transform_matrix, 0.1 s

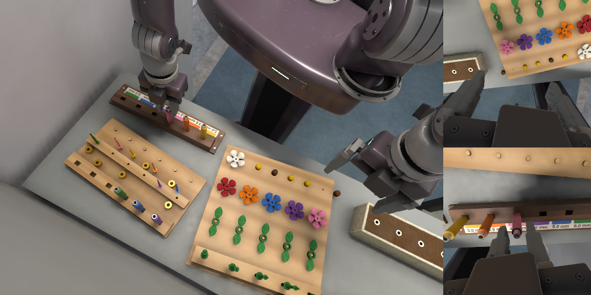R 301 -112 108, -1 0 -100, 45 -89 0, 28. L 209 313 246, 0 1 -100, 0 -100 -1, 94. Base. Camera 499 199 663, -36 -23 -91, -70 71 10
right matrix: 0.895 0.447 -0.007 0.301 0.447 -0.895 -0.002 -0.112 -0.007 -0.001 -1.000 0.108; gripper: 0.028
left matrix: 1.000 0.001 -0.003 0.209 0.001 -1.000 0.005 0.313 -0.003 -0.005 -1.000 0.246; gripper: 0.094
base: 0.000 0.000 0.000

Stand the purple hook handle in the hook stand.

right matrix: 0.896 0.443 -0.007 0.315 0.443 -0.896 -0.003 -0.099 -0.007 -0.001 -1.000 0.156
left matrix: 1.000 0.001 -0.002 0.208 0.001 -1.000 0.006 0.313 -0.002 -0.006 -1.000 0.246
